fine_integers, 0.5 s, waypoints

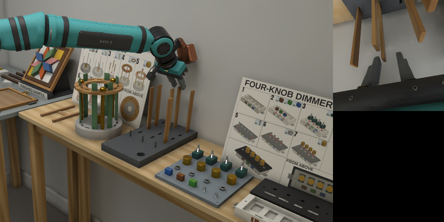R 822 -463 200, 60 -11 -80, 17 98 0, 32. Camera -410 -1042 619, 83 42 -36, 47 -88 7
82162,-46318,19950,2168,24845,-758,3191

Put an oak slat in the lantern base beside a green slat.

82151,-46432,18871,2197,24824,-778,0
